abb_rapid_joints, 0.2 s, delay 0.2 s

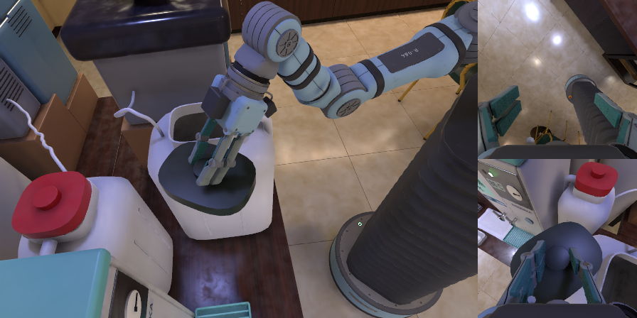R joints 72 31 71 16 -107 1, 573 -461 1301, 58 -18 -79, -31 -95 -1, 42. L joints 105 19 3 -5 -108 -20, 522 387 1270, 0 0 -100, 0 -100 0, 120. Torso joints 487. Camera 728 -220 1680, -42 -43 -80, -63 77 -8
T_ROB_R: MoveAbsJ [72.3,31.5,70.6,16.0,-106.9,1.2], vmax, fine, tool0;
T_ROB_R: g_MoveTo 41.8;
T_ROB_L: MoveAbsJ [105.4,19.2,2.9,-5.2,-107.6,-20.2], vmax, fine, tool0;
T_ROB_L: g_MoveTo 120.0;
Set_torso [486.6];

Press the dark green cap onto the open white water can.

T_ROB_R: MoveAbsJ [77.6,47.0,62.6,36.2,-108.4,-19.5], vmax, fine, tool0;
T_ROB_R: g_MoveTo 32.5;
T_ROB_L: MoveAbsJ [105.7,19.2,2.5,-5.4,-107.4,-20.2], vmax, fine, tool0;
